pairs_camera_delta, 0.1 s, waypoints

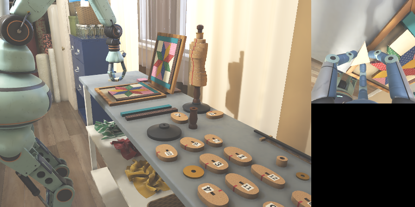R -219 -142 1426, 1 94 33, 54 28 -79, 31, tips 0 -25 146, 19 11 146, -21 12 146. Base. Camera 394, -1 -94 -33

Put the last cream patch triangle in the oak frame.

position x=+42 y=+26 z=-35 rotation rx=-0.4 ry=+7.1 rz=+2.5 grip=-15 thumb thumb_x=+0 thumb_y=+3 thumb_z=+0 index index_x=-3 index_y=-2 index_z=-1 middle middle_x=+2 middle_y=-1 middle_z=-1 | base forward=+0 left=+0 turn_left=+0.0
